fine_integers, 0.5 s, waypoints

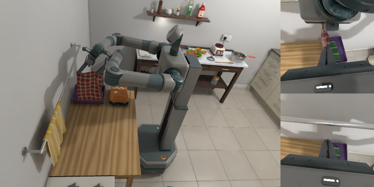R 774 -51 335, 59 10 -80, 1 -99 -11, 5. L 629 -50 335, 64 -7 -77, 1 -99 10, 3. Base. Camera 486 1224 1238, -14 -75 -65, -99 7 13
77386,-5095,33493,-28807,345,-9503,485,62905,-5003,33490,28684,659,10318,323,0,0,0

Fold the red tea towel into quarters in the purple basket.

78369,-13067,33544,-28785,346,-9615,672,63859,-12973,33524,28629,674,10409,429,1,-3,1
